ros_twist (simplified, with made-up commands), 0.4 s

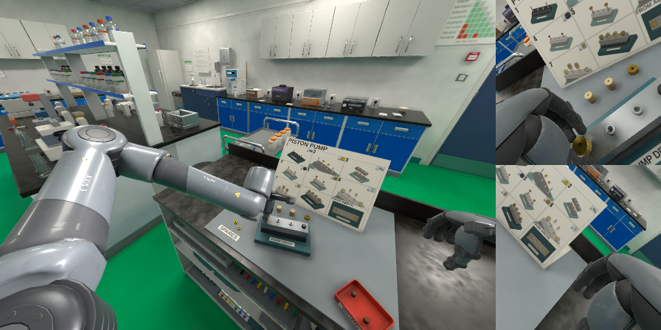R 515 -281 225, 0 0 -100, 100 0 0, 57, tips 17 10 124, 27 83 125, 6 84 125, -16 84 121. L 550 141 115, -10 -1 -99, -99 -12 11, 28, tips 17 -24 123, 26 -69 124, 6 -69 124, -13 -40 67. Base. Camera 133 36 584, 78 34 -52, 40 -92 0

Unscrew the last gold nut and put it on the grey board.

right_twist: {linear: {x: 0.000, y: 0.000, z: 0.000}, angular: {x: 0.00, y: 0.00, z: 0.00}}
right_gripper: {position: 0.057}
right_thumb: {thumb_x: 0.000, thumb_y: 0.000, thumb_z: 0.000}
right_index: {index_x: 0.000, index_y: 0.000, index_z: 0.000}
right_middle: {middle_x: 0.000, middle_y: 0.000, middle_z: 0.000}
right_ring: {ring_x: 0.000, ring_y: 0.000, ring_z: 0.000}
left_twist: {linear: {x: -0.003, y: -0.004, z: 0.005}, angular: {x: 0.00, y: -0.01, z: -1.76}}
left_gripper: {position: 0.028}
left_thumb: {thumb_x: 0.000, thumb_y: 0.000, thumb_z: 0.000}
left_index: {index_x: 0.000, index_y: 0.000, index_z: 0.000}
left_middle: {middle_x: 0.000, middle_y: 0.000, middle_z: 0.000}
left_ring: {ring_x: 0.000, ring_y: 0.000, ring_z: 0.000}
cmd_vel: {linear: {x: 0.000, y: 0.000}, angular: {z: 0.000}}
